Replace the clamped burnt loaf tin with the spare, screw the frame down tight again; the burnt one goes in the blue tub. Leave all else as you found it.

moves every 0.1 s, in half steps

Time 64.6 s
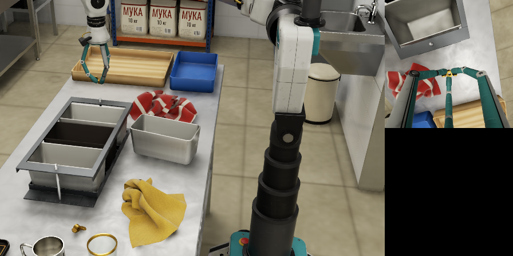C531 R429698653500600499443501582012t500489698i512506699m489506699e505619698

R499648510
R502636503t500510497i482493493m518492493e490564492
R502614499
R503584498
R502558496
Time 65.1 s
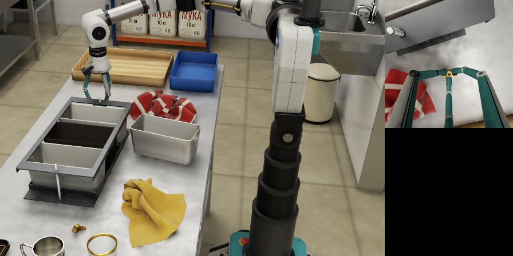C531 R428725654501600500443501582012t500489698i511507699m489507699e504631697

R503532498
hold
R502504499
hold
R502498499
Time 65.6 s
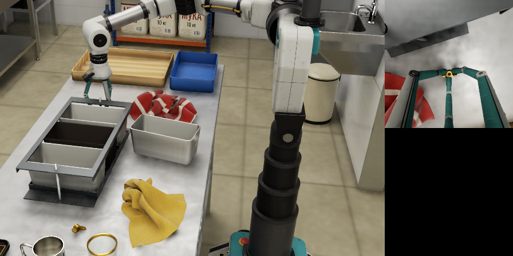C531 R428729654500600500443500582012t500489698i511506699m489507699e504633697

hold
Rt500505499i491496497m509496497
R502496499t500499500i500500501m500500501
Ri501501500m499500500
R502494499t500499500i501501500m499501500
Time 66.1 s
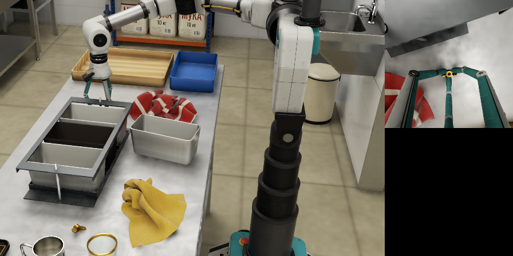C531 R428729654500600500443500582015t500487698i513507699m488507700e504633697

Rt500498499i501501499m499501499
R502492496t500497500i502502500m498501500
R502490496t500491501i507505500m493504500
R502486496t500485501i512507500m488507500
R502480499i510506500
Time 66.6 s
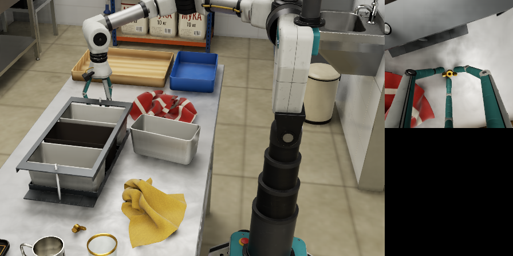C531 R428728654500600500443500582034t500477699i521512699m480512699e504633697

R502474499t500493500
R503462498500506500500m498501500
R503446498500520500500
R502422496501538502500
R502396496501556502500
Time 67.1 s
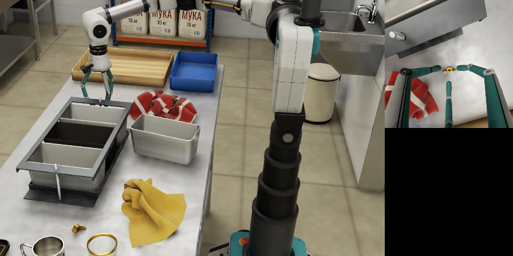C531 R428720655500600500450500587047t500470699i526515699m474515699e504629698

R502376496499568503500
R502362496499578503500
R504368483499582503500
R504386462499584503500e498440482
R504418428499584503500
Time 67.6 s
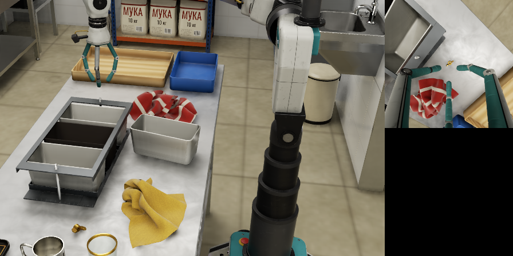C531 R428695652497600500501500600047t500470699i526515699m474515699e506616699

R505448397498584501500
R506472372498584501500
R506488358497584502500
R507494353498586504500
R508496350498586504500
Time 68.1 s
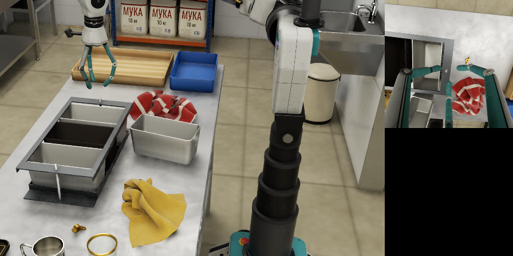C531 R429688628496600500557502582047t500470699i526515699m474515699e500611685

R509496349496586505500
R507498348495584503500e469488396
R508498350495584503500e472494394
R508498350495584503500e477492386
R507510360496584505500e480508392
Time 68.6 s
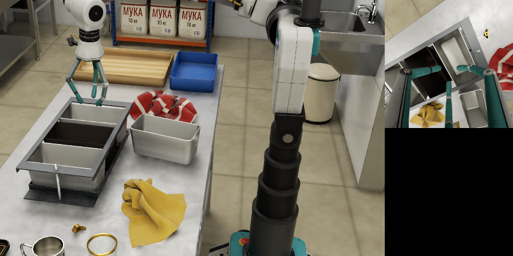C531 R430688598494600501594505535047t500470699i526515699m474515699e493608664

R507530379496580505500e485514403
R506544406496568505500
R504550436495554503500
R504542462497538502500
R502526482
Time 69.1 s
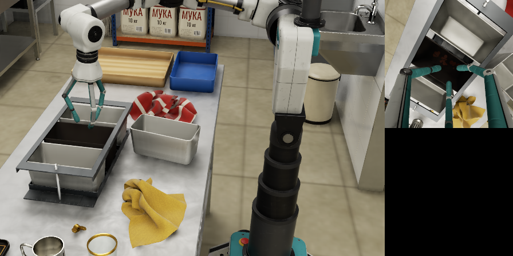C531 R431696579493600501599507490047t500470699i526515699m474515699e491612648

hold
hold
hold
hold
Rt500491501i508504501m492504501
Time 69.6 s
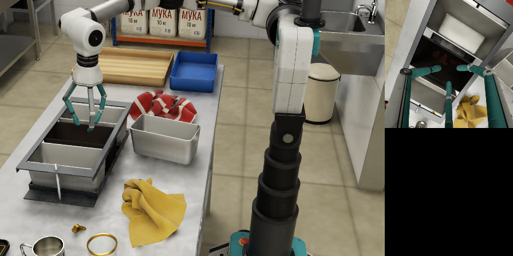C531 R431698579493600501599508486047t500470699i526515699m474515699e491613648

Rt500490501i509505501m491505501
Rt500490501i509505501m491505501
Rt500490501i509505501m491505501
Rt500490501i509505501m491505501
R502498496t500490500i509505500m491505500
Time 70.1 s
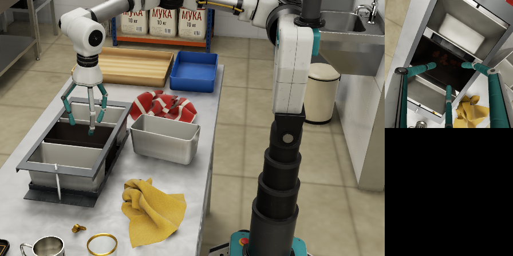C531 R431698579493600501599508486081t500453701i541523701m460523701e491613648

Rt500490500i509505500m491505500
Rt500490500i509505500m491505500
Rt500489500i509505500m491505500
Rt500489499i509505499m491505499
Rt500489499i509505499m491505499
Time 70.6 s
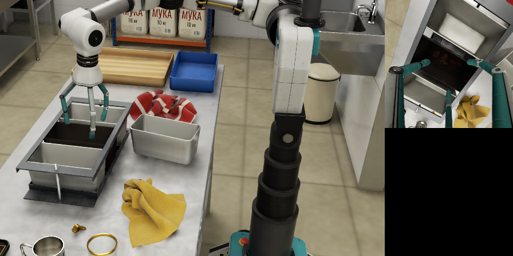C531 R431698578493600501599508486114t500435701i555531701m446531701e491613648

Rt500492500i509505499m491506499
Rt500494500i507504499m492505499
Rt500495500i506503499m494504499
R502508499t500488500i510506500m490506500
R502524499t500488500m491505500
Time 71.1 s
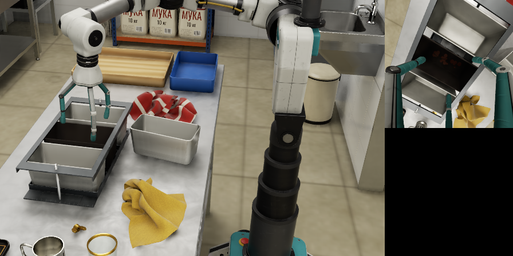C531 R431698578493600501599508486143t500422700i568539699m432539700e491613648

R502540499t500488499i508505500m491505500
R501550497t500488498i508505499m491505499
R501552497t500488498i508505499m491505499
R502548499t500489498i508505499m492505499
R503540498t500492498i503504500m494505499
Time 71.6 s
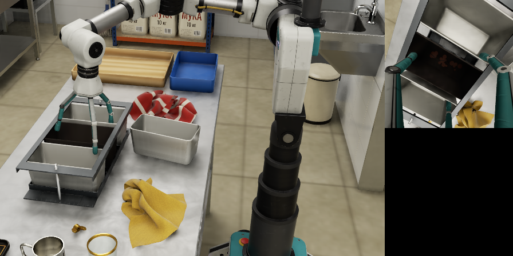C531 R431707579493600501599507486175t500400698i583548698m416548698e490618647

R502520499i504503500m493505498
R503506498i507504499
Ri505502499m498500499
Ri502500499m500499500
hold
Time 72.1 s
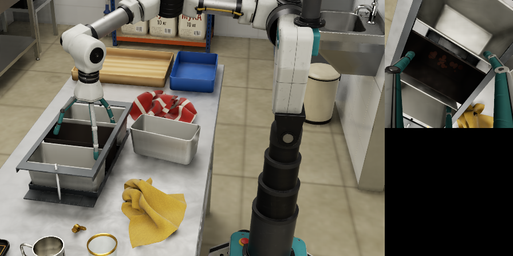C531 R431710578493600501599508486175t500396697i590552697m410552696e490619647

Rt500491496i508505495m492505495
Rt500476488i522513487m479513487
Rt500473485i523514485m477514485
Rt500474483i519511486m482511487
Rt500474482i513508488m484510486
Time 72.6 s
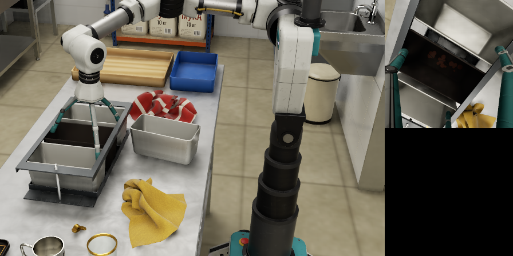C531 R431710578493600501599507486175t500382691i611562685m390561685e490619647

Ri517513483m482515482
Ri515517482m485517482
Ri511520484m488521483
Ri509523484m491523483
Rt500474482i508523484m492523484
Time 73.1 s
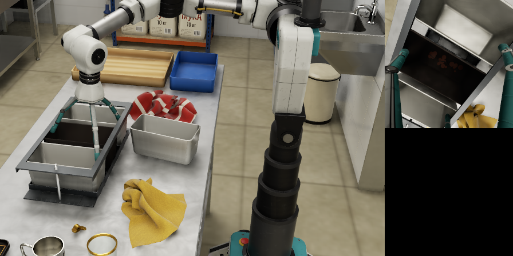C531 R431710578491600501599509486175t500385692i616564681m384563682e490619647

hold
hold
hold
hold
hold
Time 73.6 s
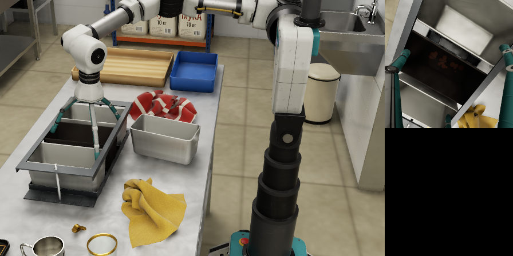C531 R430710579491600502599509486175t500386693i616565680m384565681e490619647

R504494500
hold
hold
R503494498499502498500
hold
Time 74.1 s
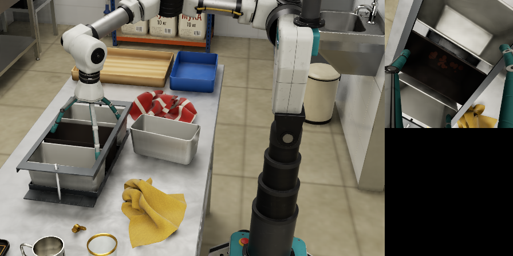C531 R430710579492600501599509486175t500387693i616565680m385565681e490619647

hold
hold
R502492499
R499488498
R499478498
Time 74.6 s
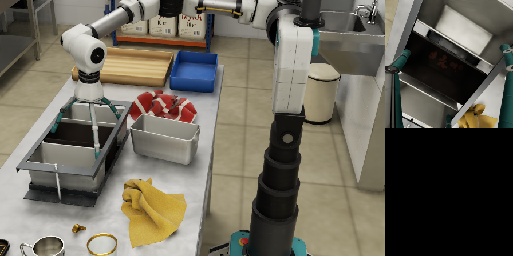C531 R430710579492600501599508486175t500388693i617566680m385566680e490619647

R502468499
R503458498
R503452498
R503446498
R503448498
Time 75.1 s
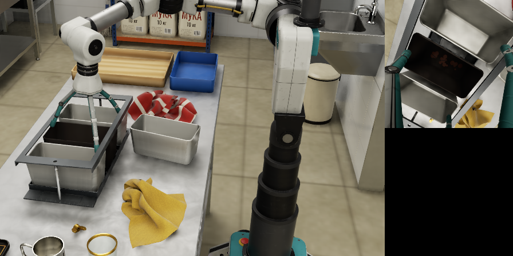C531 R430703579493600501599507485175t500388694i617567679m385567680e490616648

R503460498
R503476498
hold
hold
hold
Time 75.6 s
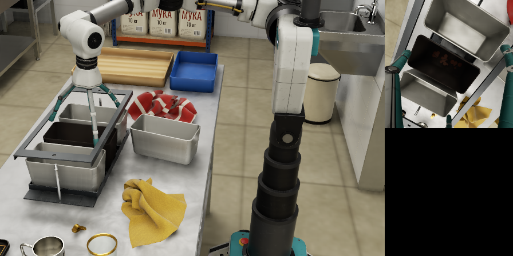C531 R430699579493600501599507485175t500388694i617567679m385567680e490614648

hold
hold
hold
R502494499
hold
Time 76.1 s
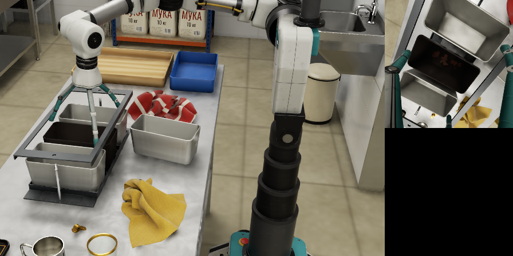C531 R430699579493600501599507485175t500388694i617567679m385567680e490614648

hold
hold
hold
hold
R505472511
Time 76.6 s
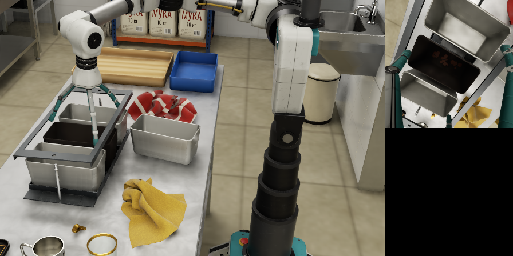C531 R430699579493600501599507485175t500388694i617567679m385567680e490614648

R506456532
R513454575
R520468616501498502500
R523484650501498502500
R524490663
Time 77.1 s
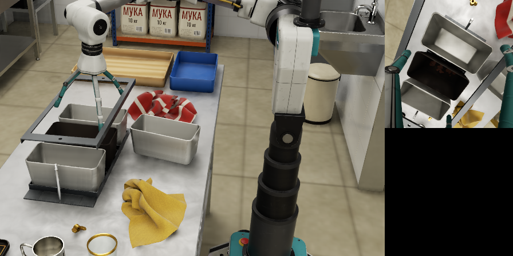C531 R432694595492600501599508486175t500388694i616567679m385567680e493609664

R526492669501500502500
R527492668501500502500e555490636
R527492668e562492629
R526492666e567498623
R526492666e570508616
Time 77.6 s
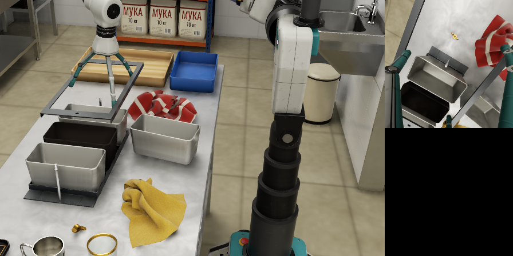C531 R436694630491600501599509487175t500388694i616567679m385567680e504607693

R525492667501500502500e576508610
R526492669e578512602
R527492668e579512592
R527492668503500501500e581516586
R526492666e580518577
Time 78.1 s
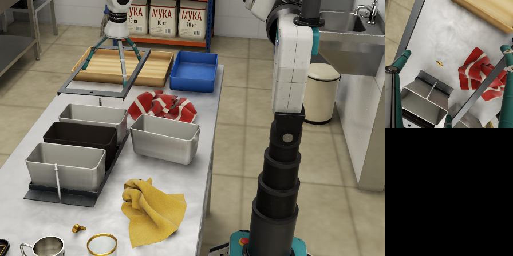C531 R441694665491600500599509487175t500388694i616567679m385567680e521609715

R525492667e582522571
R525492667501500502500e575520561
R526492669e574520555
R526492669502500503500e569522548
R527492668e565520541
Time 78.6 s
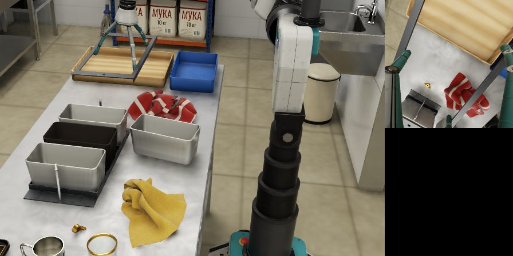C531 R445694701490600500599509488175t500388694i616567679m384567680e537614728

R527492668e555520534
R527490668504500502500e543520527
R526494666e532518520
R525510660e521524515
R524532648502500503500e509528511
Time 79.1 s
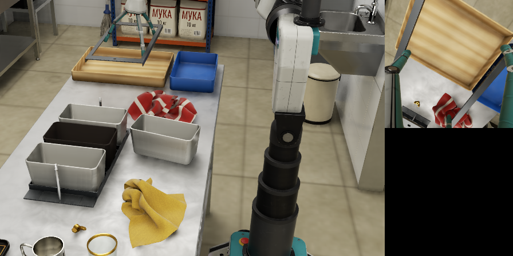C531 R449695736490600501599510488175t500388694i616567679m385567680e547617733

R519570607e502536506
R512600563
R507602526504500502500
R504584507
R503546498
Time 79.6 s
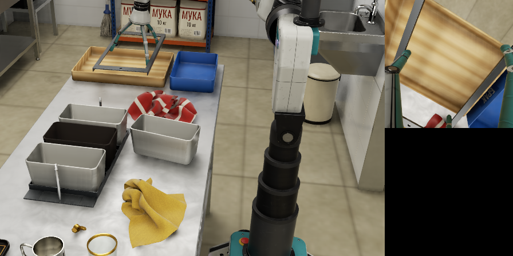C531 R451714751490599501599510489175t500388694i617567679m385567680e546625734

R504518495
hold
hold
hold
hold
